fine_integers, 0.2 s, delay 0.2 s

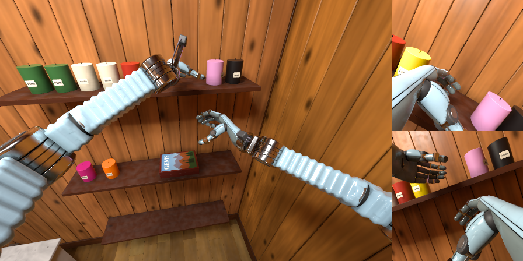R 572 -114 1420, 22 86 -46, 96 -11 24, 101, tips 16 30 127, 25 148 127, 6 148 127, -11 149 122, -26 147 110. L 700 -101 1596, 32 -88 -35, -94 -34 -3, 106, tips 16 -28 126, 25 -150 128, 6 -151 128, -11 -151 122, -28 -153 105. Head -9 33. Camera 98 -15 1731, 83 -14 -55, -16 -99 0
57238,-11378,141980,-16109,-16649,-12178,10113,1625,3027,12681,2461,14818,12714,645,14760,12745,-1134,14867,12234,-2619,14726,10965,70005,-10061,159618,17565,-12666,12399,10607,1617,-2782,12628,2481,-15015,12768,642,-15065,12754,-1132,-15103,12239,-2794,-15267,10516,-1641,5791

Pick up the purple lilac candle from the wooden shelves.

57214,-11435,142026,-16107,-16642,-12174,10085,1614,3013,12685,2458,14821,12708,648,14741,12746,-1137,14900,12241,-2713,15078,10639,73407,-13302,158939,17090,-11746,13182,10587,1628,-2800,12692,2478,-15010,12773,645,-15026,12785,-1135,-15085,12244,-2795,-15271,10512,-1642,5766
